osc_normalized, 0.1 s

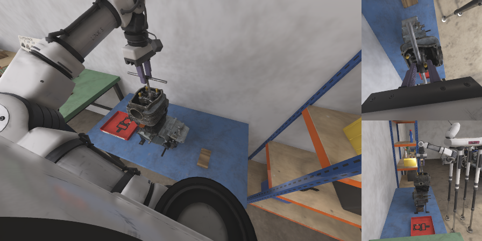R 596 312 540, 0 2 -100, -100 5 0, 28. Base. Head 21 50. Camera 242 28 795, 60 23 -77, 36 -93 0

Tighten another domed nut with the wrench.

[-0.021, 0.020, 0.069, 0.000, 0.000, 0.000, 1.00, 0.000, 0.000, 0.000, 0.000, 0.000]
